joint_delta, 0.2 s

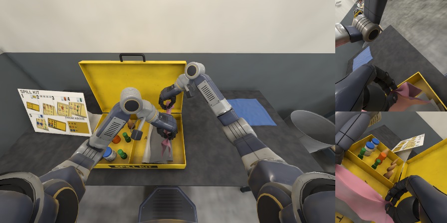R joints 12 62 -45 71 73 -92 -47, 523 -1 245, 0 -1 -100, 0 100 -1, 1, tips 17 44 122, 23 61 125, 6 60 124, -10 43 56, -22 42 51. L joints 25 46 -55 113 70 -98 -23, 346 4 244, -1 1 -100, 1 100 1, 1, tips 16 -42 123, 23 -59 125, 5 -56 124, -10 -43 56, -22 -41 51. Torso joints 663. Base. Head 0 50. Camera 111 1 700, 64 0 -77, 0 -100 0

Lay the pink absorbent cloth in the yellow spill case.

R529480500506498494471499t502521489i498487495m499489495r500500500l500500500 L470489483485466529506499t503476488i498514494m501512494r500500500l500500500 B500500500
